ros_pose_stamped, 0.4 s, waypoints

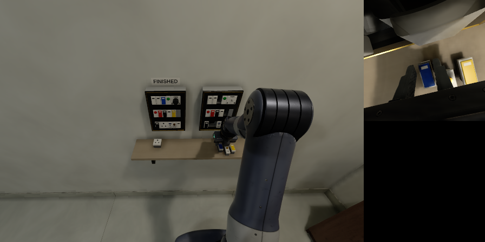R 563 -76 842, 35 0 -94, 0 -100 0, 31. Base. Camera 27 152 1459, 77 -1 -64, -2 -100 0
pose: {position: {x: 0.5626, y: -0.0763, z: 0.8422}, orientation: {x: 0.984, y: 0.002, z: 0.177, w: 0.001}}
gripper: {position: 0.0310}
base: {forward: 0.0000, left: 0.0000, turn_left: 0.000}

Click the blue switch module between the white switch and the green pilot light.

pose: {position: {x: 0.5619, y: -0.0769, z: 0.8403}, orientation: {x: 0.984, y: 0.002, z: 0.178, w: 0.001}}
gripper: {position: 0.0150}
base: {forward: 0.0001, left: 0.0004, turn_left: 0.000}
